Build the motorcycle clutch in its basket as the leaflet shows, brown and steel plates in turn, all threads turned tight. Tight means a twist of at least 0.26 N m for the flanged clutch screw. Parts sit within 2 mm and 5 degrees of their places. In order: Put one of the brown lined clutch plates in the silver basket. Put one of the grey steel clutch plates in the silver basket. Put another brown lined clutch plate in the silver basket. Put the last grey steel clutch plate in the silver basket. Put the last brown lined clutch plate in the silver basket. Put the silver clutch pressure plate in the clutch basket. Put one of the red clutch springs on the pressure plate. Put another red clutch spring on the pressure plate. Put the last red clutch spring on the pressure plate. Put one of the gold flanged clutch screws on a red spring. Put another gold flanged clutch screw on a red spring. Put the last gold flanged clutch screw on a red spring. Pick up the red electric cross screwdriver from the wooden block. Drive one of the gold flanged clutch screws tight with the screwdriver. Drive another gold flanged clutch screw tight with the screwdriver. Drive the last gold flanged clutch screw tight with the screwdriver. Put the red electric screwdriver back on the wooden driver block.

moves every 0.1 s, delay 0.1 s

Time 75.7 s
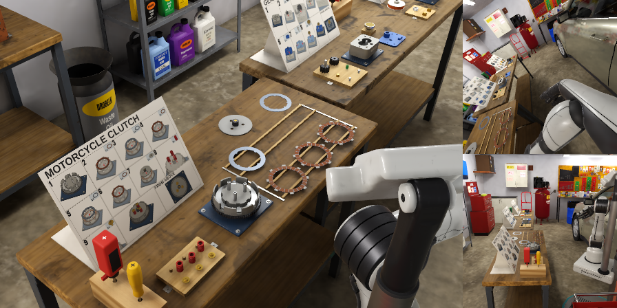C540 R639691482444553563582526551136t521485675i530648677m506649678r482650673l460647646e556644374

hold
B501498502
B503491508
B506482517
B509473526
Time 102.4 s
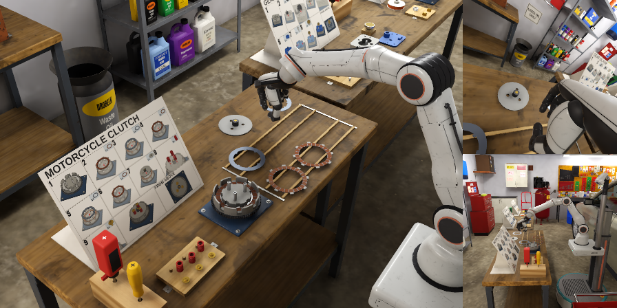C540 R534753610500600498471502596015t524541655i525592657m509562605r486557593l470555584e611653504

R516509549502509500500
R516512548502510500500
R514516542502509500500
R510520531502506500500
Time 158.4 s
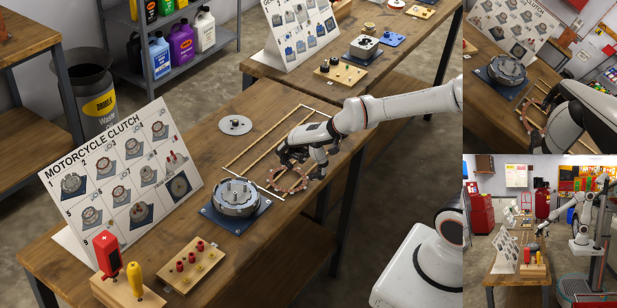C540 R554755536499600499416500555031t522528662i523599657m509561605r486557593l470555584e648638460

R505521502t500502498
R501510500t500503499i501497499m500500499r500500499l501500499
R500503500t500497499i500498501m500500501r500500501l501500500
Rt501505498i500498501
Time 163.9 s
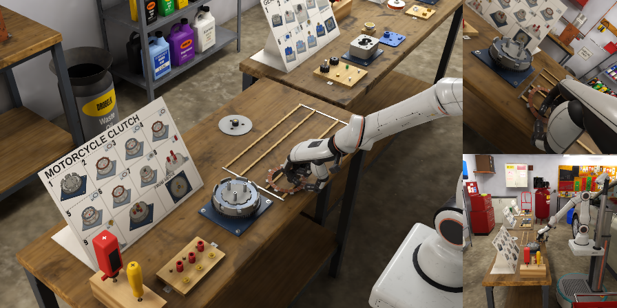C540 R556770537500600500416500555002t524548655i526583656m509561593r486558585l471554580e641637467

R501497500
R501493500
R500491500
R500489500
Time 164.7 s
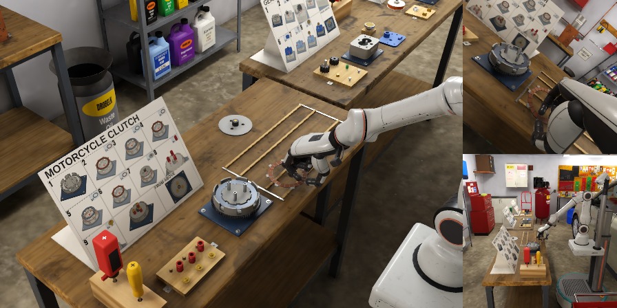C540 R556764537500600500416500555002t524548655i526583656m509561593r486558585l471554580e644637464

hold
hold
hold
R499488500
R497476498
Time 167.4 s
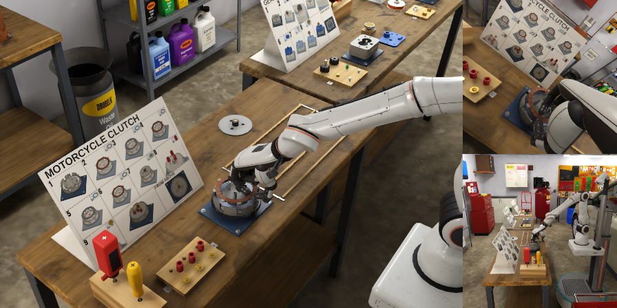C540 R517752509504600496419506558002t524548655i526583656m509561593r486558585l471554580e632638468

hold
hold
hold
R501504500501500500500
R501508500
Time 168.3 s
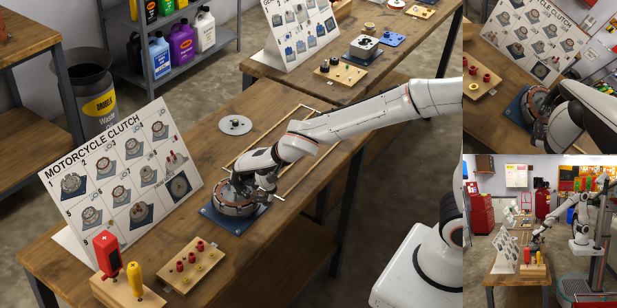C540 R517756509504600497419505558002t524548655i526583656m509561593r486558585l471554580e630638469

Ri502492496
hold
Rt501510495i501494497
Rt500503499i500498499
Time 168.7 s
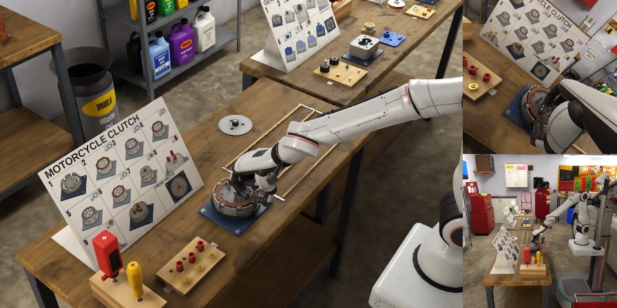C540 R517756509504600497419505558002t524548655i526583657m509561593r486558584l470552581e630638469

R501503500t500499500i499500500r500499500l500501500
Rt500498500i500501500r500499500
Rt500497500i500502500r501500500
Rt500497500i500503500r500501500l501500500
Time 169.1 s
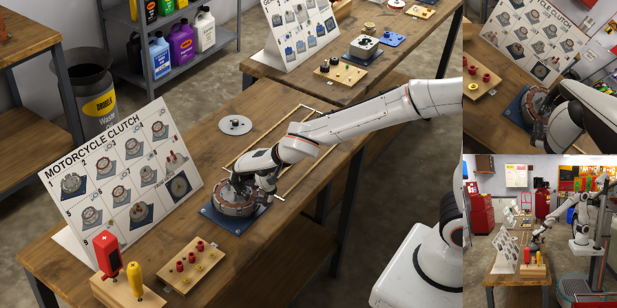C540 R516757509503600497419504558004t524547655i526583657m510560593r486557585l469552581e630638469

Rt500494500i499507500m500500502r500500501
Ri499507500m500501506r500499503l501501501
Ri499506500m499500508r500498504l501502501
Rm499501508r500500503
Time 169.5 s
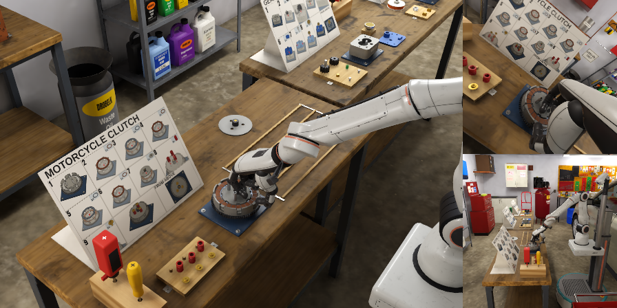C540 R517756509503600498419504558013t524541655i525591657m510560595r486557587l470553582e630638469

Rm499504511r500500503l500501501
Rm500504511r500500503l500501501
Rm500503510r500500503l500501502
Rm500502507r500500503
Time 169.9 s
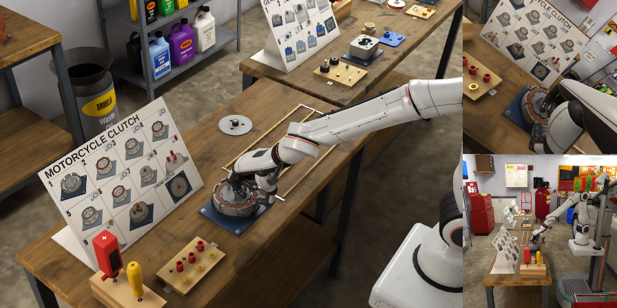C540 R516756509503600498419504558016t524540655i524593657m509562607r486556591l470554583e630638469

hold
R502502501m499501503r499501502
R502489501
R502471500
R501459500m500500498
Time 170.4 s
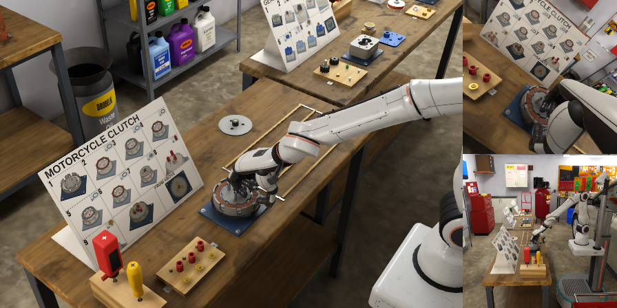C540 R517755509504600497419505558016t524540655i525593657m508563612r486557594l470555585e631638468

R501462500m500499497
R500476500m500499497
R500490500m500499497
Rm500499497
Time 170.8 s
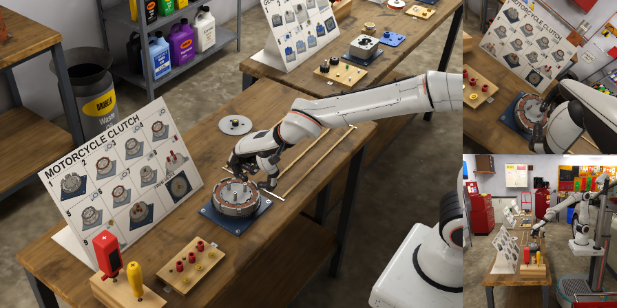C540 R517740509504600497419505558016t524540655i525593657m508562609r486557594l470555585e637638467

Rm500500497
hold
Rt501498503i499504505
Rt501486515i497518517
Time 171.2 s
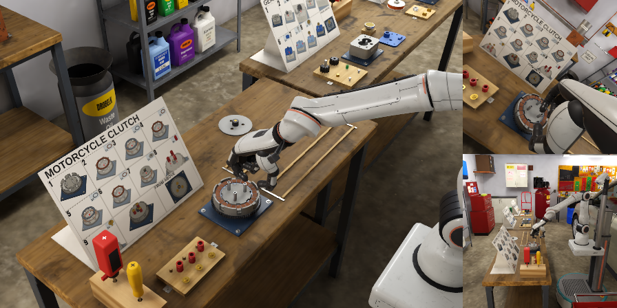C540 R517740509504600497419505558016t524540655i525593657m508562606r486557594l470555585e637638467

Rt500465522i496539521
Rt500455517i497545513
Rt498459505i500535502
Rt497477498
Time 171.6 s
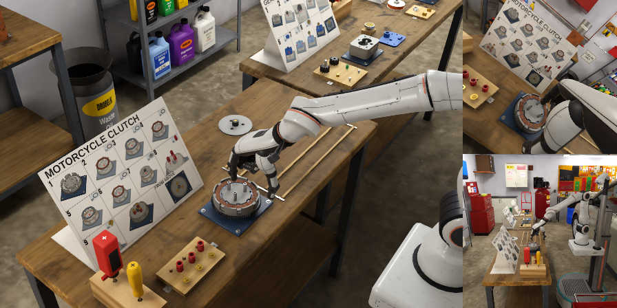C540 R517740509504600497419505558069t524507677i520633679m508562605r486557594l470555585e637638467

hold
hold
hold
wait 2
R500492507t499507501i500497501
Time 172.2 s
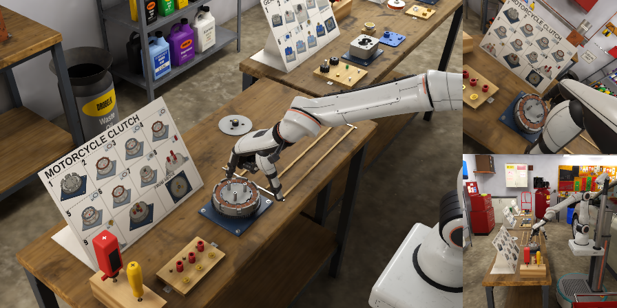C540 R517740509504600497419505558099t522484675i521648676m508562605r486557594l470555585e637638467

R498485516t499513502i500492502
R494490530500499501500t500516501i500488501
R492500543500498501500t500512500i500489500
R490506551501498501500t500510500i500493499
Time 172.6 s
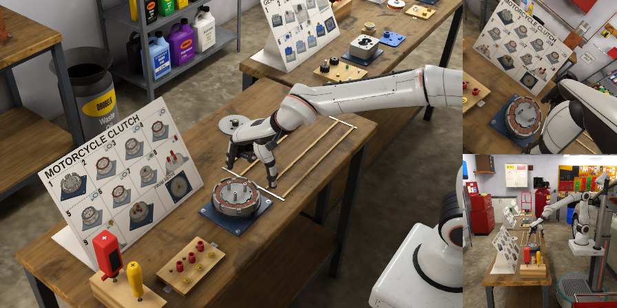C540 R515737518504600497418505557078t521499677i521636679m508562605r486557594l470555585e635638468

R489507553501498501500t500511500i500492500
R490507553501498501500t500513500i500488500
R490507554t500511500i500489500
R492506554502499502500t500509500i500491500
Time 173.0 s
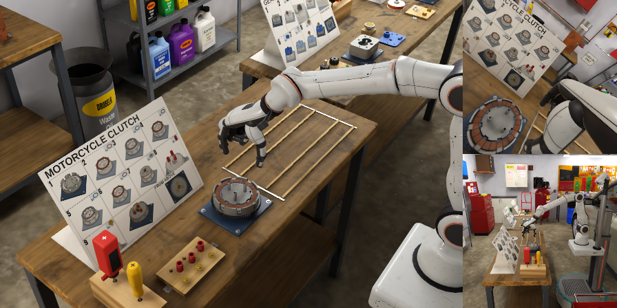C540 R510740541504600497416505554058t521513677i521623678m508562605r486557594l470555585e624640476

R493506554502498502500t500509500i500489500
R495506554501498502500t500509500i500489500
R496506554501498501500t500509500i500489500
R498506555502498502500t500509500i500488500
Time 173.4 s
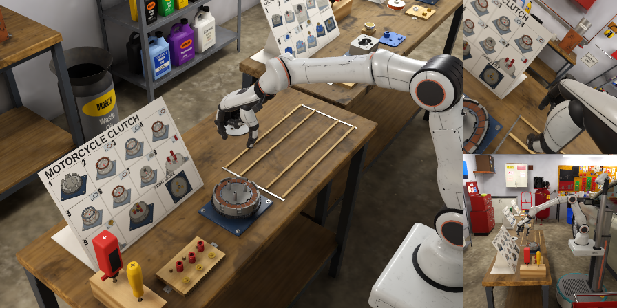C540 R506743565503600497414504551041t521524677i521610678m508562605r486557594l470555585e613646488

R499505555502498502500t500498500i500498500
R500505555502498502500t500505499i500492499m500500499r500500498l501501499
R501506554501498502500t500501500i500496500m501500500r501500500l501500500
R501506554501498502500t500505500i500495500
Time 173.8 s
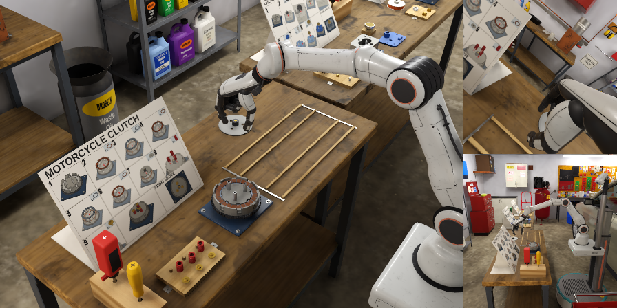C540 R505746588502600498412503548031t521529677i522602678m508562605r486557593l470556584e606655502

R501506554t500504500m500500501r500500501
R500510549502499501500t501509498i501490498m500500499r499500498l500500499
R500515542502498501500t500501500i500499500m499500501r499500500l500501500
R501519526t500499500i499501500
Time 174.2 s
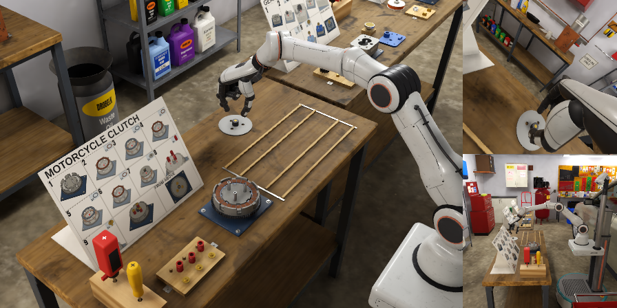C540 R505750611501600499411502546020t522537676i522595677m509562605r486557593l470555584e600669518

R501519511m500500501r500500501l500500501
R500511502t500499500
R500503499501500501500
R500499499
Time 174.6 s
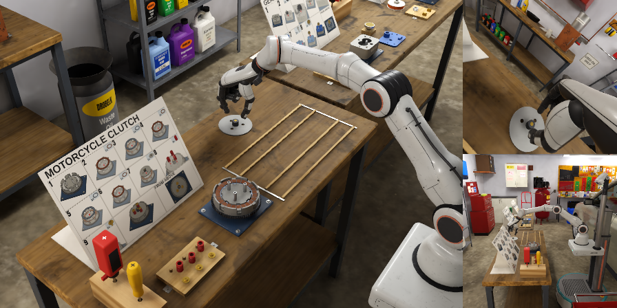C540 R506757616501600500411501545025t521534676i521598678m509562606r486557594l469555585e599676523

hold
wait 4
R500499498
hold
R501498498
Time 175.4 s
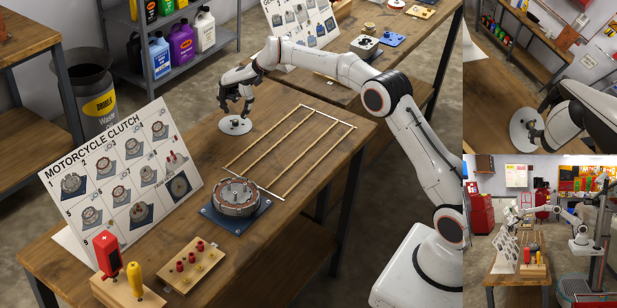C540 R505757616500600500411500545025t521534676i521598678m509562606r486557594l469555585e599676523

hold
hold
R501506500
R502512500
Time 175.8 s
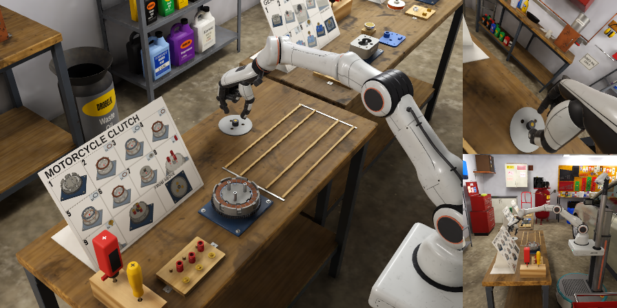C540 R505757616500600500411500545025t521534676i521598678m509562606r486557594l469555585e599675523

R502515500500501500500
R502513499
R501512499
R501510499
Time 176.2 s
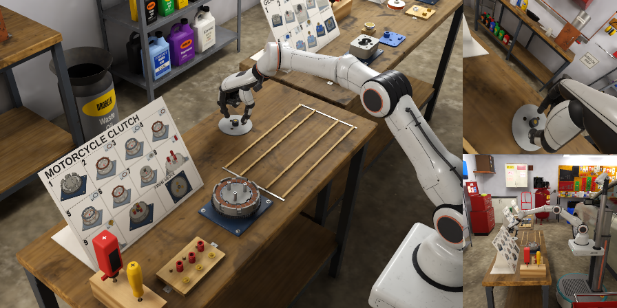C540 R506763616500600500411500545025t521534676i521598678m509562606r486557594l469555585e598677524

R501506499
hold
hold
Rt500502500i500497500
Rt500504500i500495500
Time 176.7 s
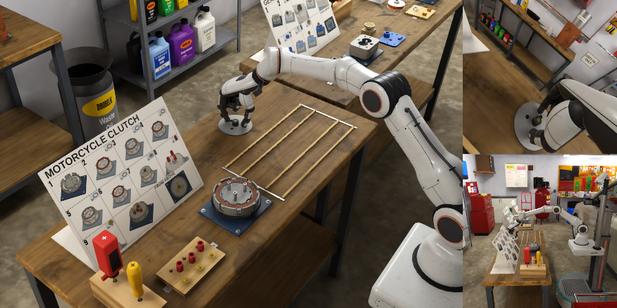C540 R506766616500600500411500545025t521534676i521598678m509562606r486557594l469555585e598677524

Ri500495500
Rt500504500i500495500
Rt500503500i500495500
Rt500503500i500495500
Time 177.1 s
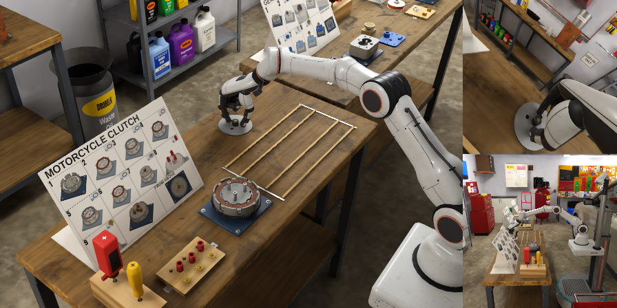C540 R506766616500600500411500545019t522538676i522594678m509562605r486557594l469555585e598677524

Rt499503500i500495500
Rt499503500i500494500
Rt500503500i501494500
Rt500503501i500499500
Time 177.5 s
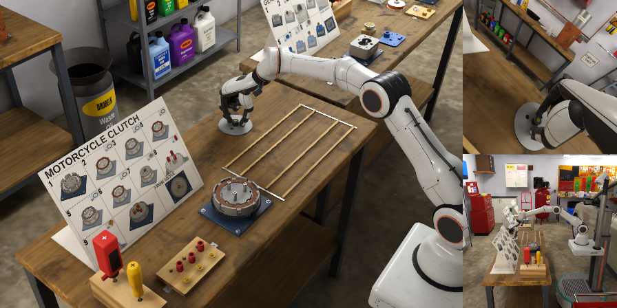C540 R506766616500600500411500545012t521542676i522587678m509562605r486557594l469555585e598677524

Rt500504500
Rt501500500i500497499
Rt501506498i502490498m500500498r500500498l501500498
Rt501512496i502484495m500499495r500500496l501501496
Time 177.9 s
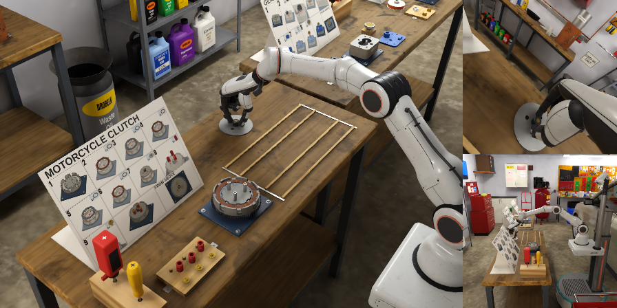C540 R506766616500600500411500545009t521544677i522586678m509562606r486557594l469555585e598677524

Rt501517495i503482494r500500496
Rt501517495i502484494m500500495r500500496l501501496
Rt502518495i503484495m500500495r500500496l501501496
Rr500501496
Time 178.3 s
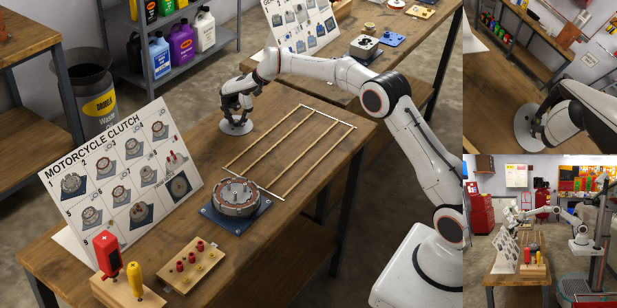C540 R506766616500600500411500545006t521544676i523582678m509561601r486557590l470556581e598677524

Rm500500496r500501496l500501497
Rm500500496r500501496l500501497
R500497499
R500496499m500500496r500501496l500501497
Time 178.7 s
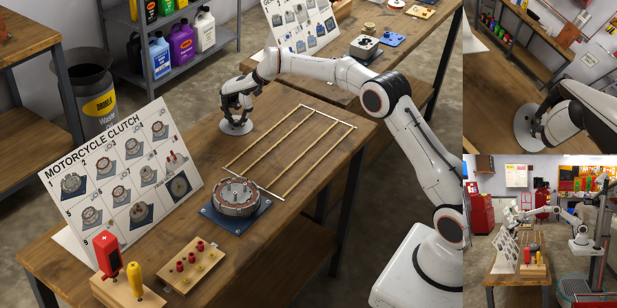C540 R506766616500600500411500546006t522544676i523582678m509562595r486558584l470558576e598677524

R501493499
R501489499i502483494m500501497r500501497l500501498
R501481497m500502498r499502498
R501474492500499500500
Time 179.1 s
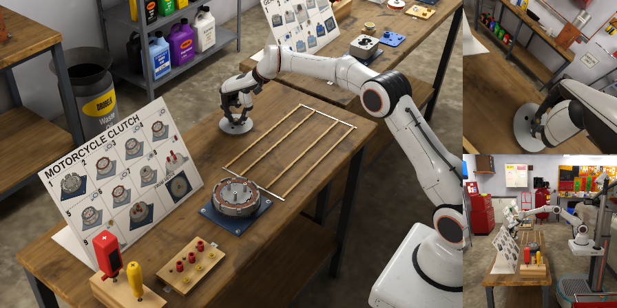C540 R506763616500600500411500546007t522544676i523582678m509562591r486559581l469559573e599676523

R501474478500497500500
R501478463500496500500
R500483453500496500500
R500485449500496500500
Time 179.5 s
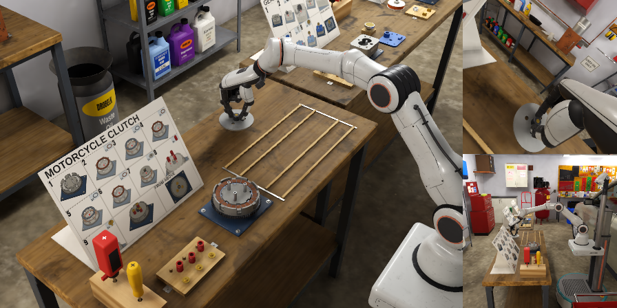C540 R506754607500600500409500542007t521544676i522582678m510564590r486560580l469559573e601668517

R501487449499495499500
R501486449499495499500
R500486450499495499500
R500487450499495499500
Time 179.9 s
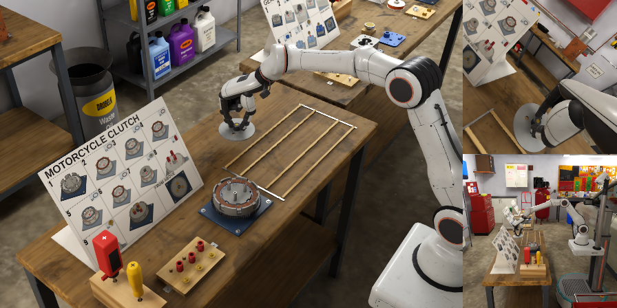C540 R506748585499600501407499536007t521544676i522582678m510564590r486560580l469559573e607655503

R500488450498495499500
R501488449498495499500
R501488449499494500500
R500489449499494500500
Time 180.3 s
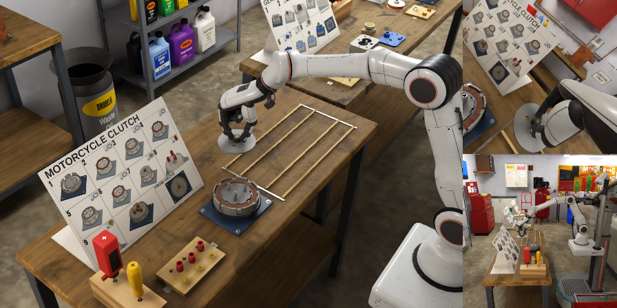C540 R506743564500600501405500530007t521544676i522582678m510564590r486560580l469559573e613647492

R500490449499495499500
R500492449499495499500
R500493449499495500500
R500494449498495500500
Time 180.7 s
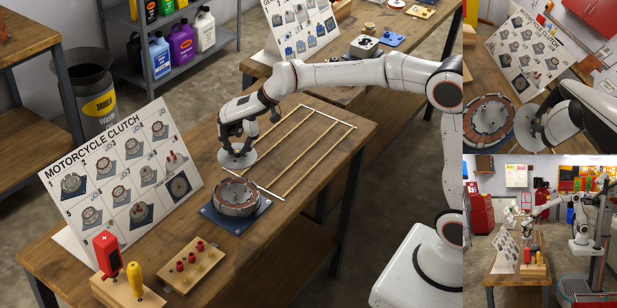C540 R506739544500600501403500523007t521544676i522582678m510564590r486560580l469559573e620642481

R501495451498495499500
R501498458499496499500
R500506471499497500500
R500512486499498500500
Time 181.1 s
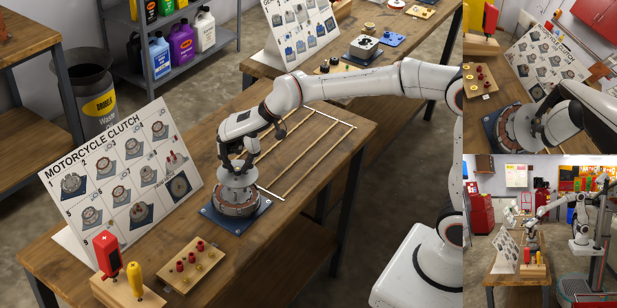C540 R505737521500600501401500516007t522544676i522582678m510564590r486560580l469559573e626640474

R501509496
hold
hold
hold
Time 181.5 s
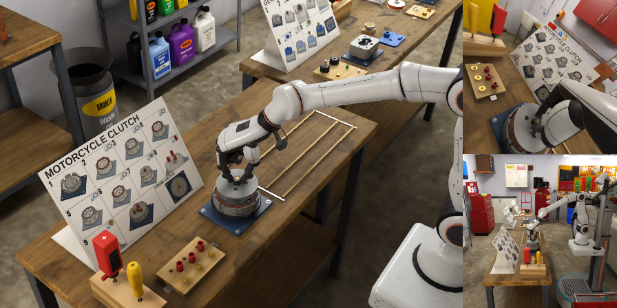C540 R505741517500600500401500514007t522544676i522582678m510564590r486560580l469559573e626640473

hold
hold
hold
R502499500
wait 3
R500501501
R499503501499501501500
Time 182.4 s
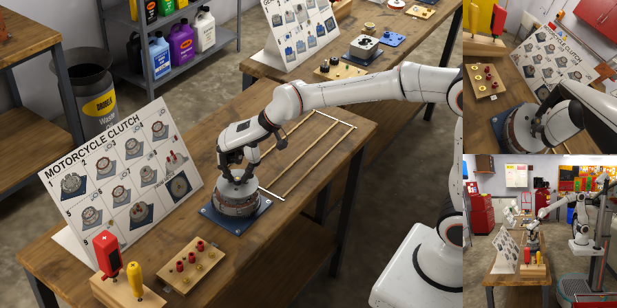C540 R505741517500600500401500514007t522544676i522582678m510564590r486560580l469559573e626640473

R500505501
R501504500
R501504500
R501503500
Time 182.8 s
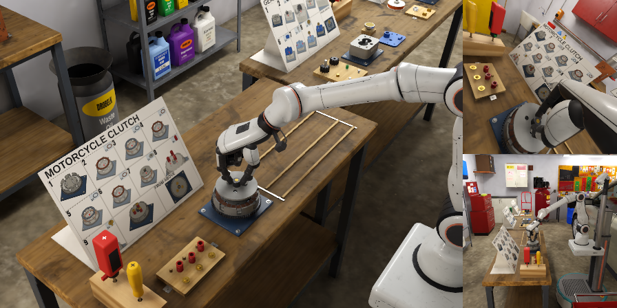C540 R505744517500600499401500515007t522544676i522582678m510564590r486560580l469559573e625640474

hold
hold
hold
R501504500
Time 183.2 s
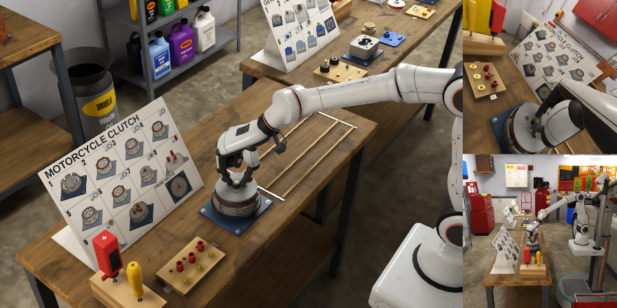C540 R505745517499600499401500515007t522544676i522582678m510564590r486560580l469559573e624640474

R502509500
R502512500
R502510500t501516496m500500499r500501499
R502507500
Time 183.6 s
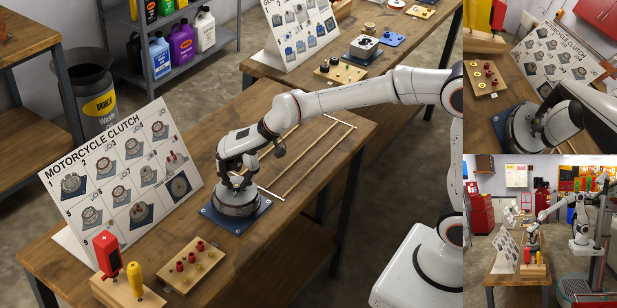C540 R505749517499600499401500515007t523545676i522583678m510564590r486560580l469559573e623640475

hold
hold
R501499501
Rt500512497i502487496
R501500501t500504499i501496499
